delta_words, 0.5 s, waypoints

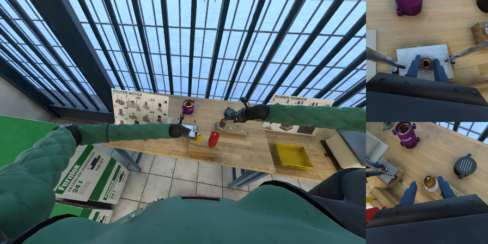R 304 615 520, -39 75 53, 81 0 59, 54. L 22 741 505, 32 75 57, 87 0 -49, 33. Base. Head -8 52. Camera 799, 0 79 61, 100 0 0

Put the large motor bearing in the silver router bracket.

R right 0 L right 0 tipleft 1 open 15 B500500500
